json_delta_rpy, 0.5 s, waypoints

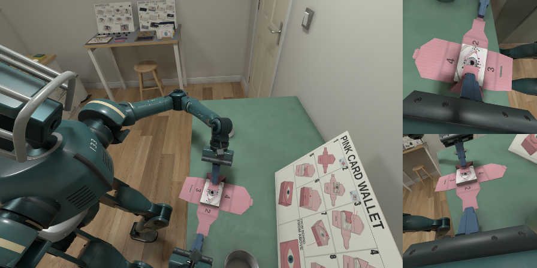R 459 -54 15, 4 87 -49, 100 -5 0, 0. L 471 154 36, -3 -54 -84, -100 6 -1, 0. Base. Camera 545 -242 680, -19 69 -70, 97 22 -6

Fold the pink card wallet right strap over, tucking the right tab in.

{"right": {"position": {"x": 0.2, "y": 0.5, "z": -2.1}, "rotation": {"roll": -0.9, "pitch": 0.2, "yaw": -0.1}}, "left": {"position": {"x": -0.8, "y": -10.8, "z": -0.4}}, "base": {"forward": 0.0, "left": 0.1, "turn_left": 0.0}}
